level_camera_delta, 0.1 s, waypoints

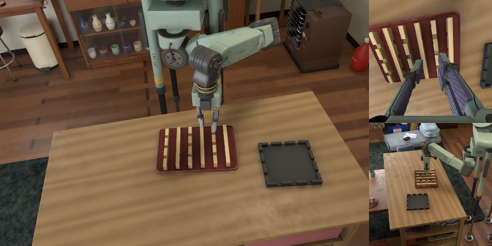R 12 779 749, 0 100 0, 99 0 -16, 28. Base. Camera 906, -6 72 69, 100 8 0

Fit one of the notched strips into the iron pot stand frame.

R509522495500490500500 B499500500
